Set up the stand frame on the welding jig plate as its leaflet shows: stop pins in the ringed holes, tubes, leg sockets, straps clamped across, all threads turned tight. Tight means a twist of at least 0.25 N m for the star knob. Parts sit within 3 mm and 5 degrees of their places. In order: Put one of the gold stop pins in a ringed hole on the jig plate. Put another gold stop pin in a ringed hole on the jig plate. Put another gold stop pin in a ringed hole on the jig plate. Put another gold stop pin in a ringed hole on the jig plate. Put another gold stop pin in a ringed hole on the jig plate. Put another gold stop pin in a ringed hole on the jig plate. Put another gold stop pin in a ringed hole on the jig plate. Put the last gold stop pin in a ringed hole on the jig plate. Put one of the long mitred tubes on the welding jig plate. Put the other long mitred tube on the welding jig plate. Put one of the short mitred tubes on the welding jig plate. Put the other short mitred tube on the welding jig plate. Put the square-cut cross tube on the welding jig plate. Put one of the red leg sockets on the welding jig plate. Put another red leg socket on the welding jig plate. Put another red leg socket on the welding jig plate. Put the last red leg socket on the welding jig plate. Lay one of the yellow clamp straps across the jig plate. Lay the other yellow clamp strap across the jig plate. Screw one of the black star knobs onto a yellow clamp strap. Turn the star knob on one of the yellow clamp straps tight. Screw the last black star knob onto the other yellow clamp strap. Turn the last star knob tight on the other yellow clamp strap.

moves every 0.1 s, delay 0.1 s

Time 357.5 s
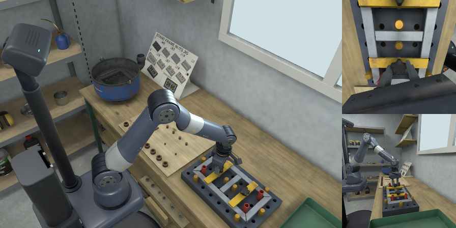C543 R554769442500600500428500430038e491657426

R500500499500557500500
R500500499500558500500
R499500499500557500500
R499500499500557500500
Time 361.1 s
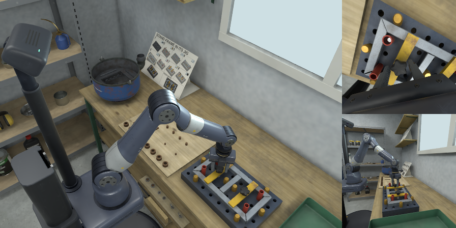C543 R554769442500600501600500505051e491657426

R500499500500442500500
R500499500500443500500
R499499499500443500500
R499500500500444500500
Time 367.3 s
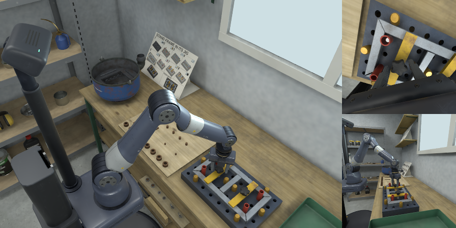C543 R554769442500600500598500479054e491657426

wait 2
R499489500
R499477500500500500540
R499466499500500499540
R497460497500500500540
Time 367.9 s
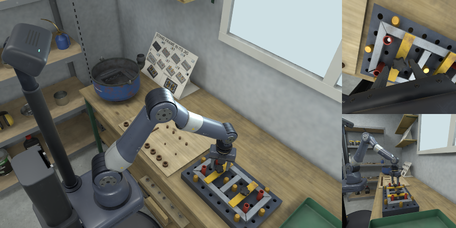C543 R554761442501600500598500479066e487654425

R490457492500500500540
R484460487500500500534
R478470482
R475481479
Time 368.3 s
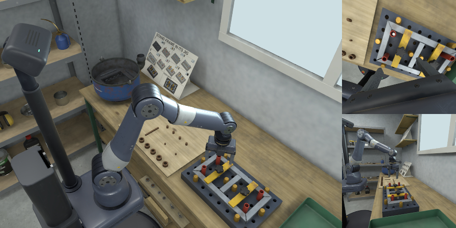C543 R546744435501600501598499479107e475646421

R478491482
R484496486
R492499493
R497500498
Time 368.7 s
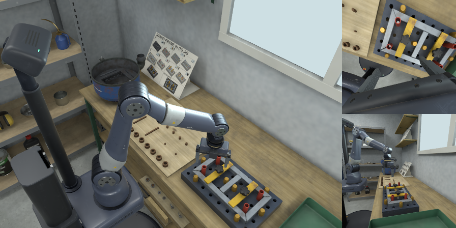C543 R541742431501600501598500479109e468643418

hold
hold
hold
hold
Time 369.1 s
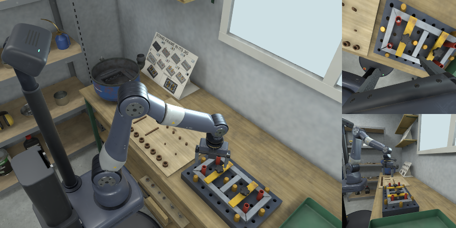C543 R541742431500600500598500479109e468643418

hold
hold
hold
hold
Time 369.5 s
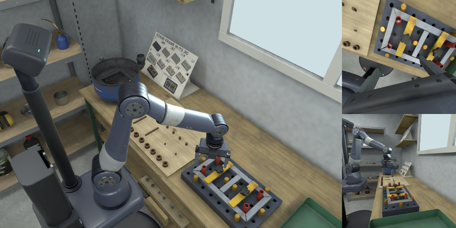C543 R541742431500600500598500479109e468643418

done
